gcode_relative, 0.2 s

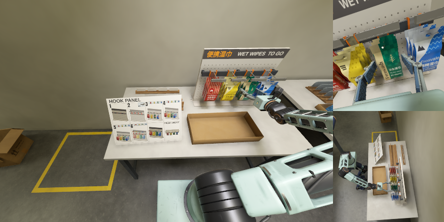R 608 -425 210, 96 1 -26, 1 -100 0, 87. Base. Camera -2 134 716, 66 -1 -75, -2 -100 0

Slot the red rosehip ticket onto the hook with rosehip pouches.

G91 G1 X-15.0 Y0.3 Z4.0
